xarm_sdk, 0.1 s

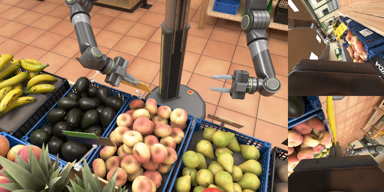R 334 -402 252, 20 71 -67, -62 62 48, 1. L 458 -99 255, -48 -87 -4, 44 -20 -87, 40. Camera 941 -562 880, -63 20 -75, 33 94 -2
right.set_servo_cartesian([333.7, -401.6, 252.2, 144.7, 34.3, -157.0])
right.set_gripper_position(6)
left.set_servo_cartesian([458.1, -99.3, 255.2, -92.9, 28.8, 149.6])
left.set_gripper_position(307)

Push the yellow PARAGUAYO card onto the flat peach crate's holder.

right.set_servo_cartesian([333.2, -400.9, 249.2, 145.5, 34.3, -156.6])
right.set_gripper_position(0)
left.set_servo_cartesian([458.0, -99.2, 255.2, -92.9, 28.8, 149.6])
